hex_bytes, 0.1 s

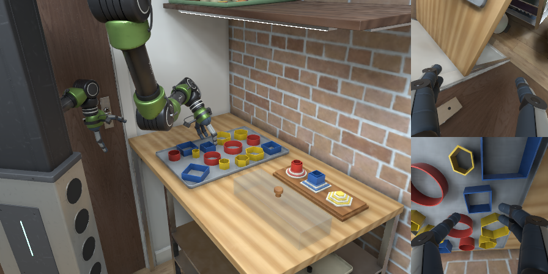R -12 622 1297, 23 96 15, -54 0 84, 68, tips 0 -43 145, 12 42 147, -12 42 146. L -417 582 1289, 38 80 46, -42 60 -68, 126, tips 0 75 145, 12 -74 147, -12 -74 147. Base. Camera 682, -2 43 90, 100 4 0

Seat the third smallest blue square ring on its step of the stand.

8198008598008008008AF800800800800800800800800800800800800800800800000800800800800800800800800800800800800
